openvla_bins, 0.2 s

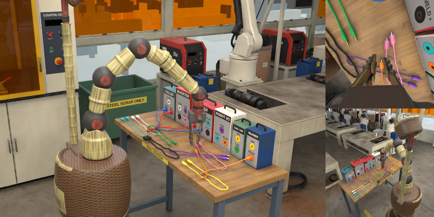R 178 181 2175, -5 93 36, 99 0 15, 21. Base. Camera 958, 1 -94 -34

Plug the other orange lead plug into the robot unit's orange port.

127 143 137 126 128 128 24 128 128 128
